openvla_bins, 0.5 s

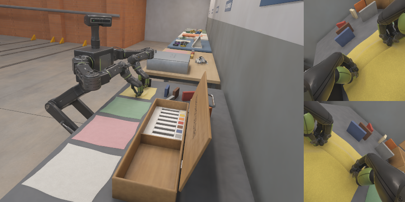R -109 -50 1471, -5 88 46, 100 7 -3, 0, tips 15 53 118, 22 56 125, 4 59 124, -12 53 120, -28 57 110. L -72 -107 1611, -9 95 31, -92 -20 33, 0, tips 15 -45 124, 22 -59 125, 4 -54 125, -12 -53 122, -28 -50 110. Base. Camera 1357, 7 -92 -39

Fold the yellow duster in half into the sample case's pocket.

129 125 126 128 128 128 0 128 129 127 128 127 128 128 127 128 128 127 128 128 128 128 128 125 126 128 128 128 0 128 117 125 128 132 126 128 131 127 128 128 128 128 126 128 128 128 128
